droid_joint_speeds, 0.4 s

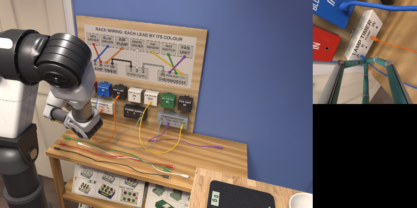R joints 30 -5 -64 58 -28 -63 -95, 687 80 839, 77 -14 -63, -62 11 -78, 0, tips 0 0 198, 6 6 200, -5 7 200. Torso joints 513. Base. Camera -521 -507 1629, 86 12 -50, 17 -99 4

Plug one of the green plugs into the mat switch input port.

[-0.08, 0.04, 0.00, 0.19, -0.03, -0.12, -0.04, 0.77, 0.000, -0.054, 0.004, 0.050, 0.029, 0.008, -0.055, 0.031, 0.008, 0.000, 0.000, 0.000, 0.000]
